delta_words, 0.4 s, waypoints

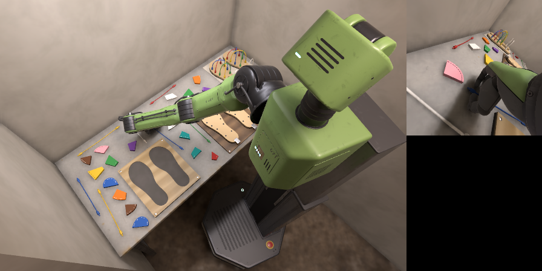R -238 1102 661, 2 100 1, 61 -2 79, 10, tips 17 29 106, 18 65 108, 6 43 75, -10 40 66. Base. Camera 1105, 1 87 49, 100 -1 0

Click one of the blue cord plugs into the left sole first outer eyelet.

R down 2t500500500i500500500m500500500r500500499
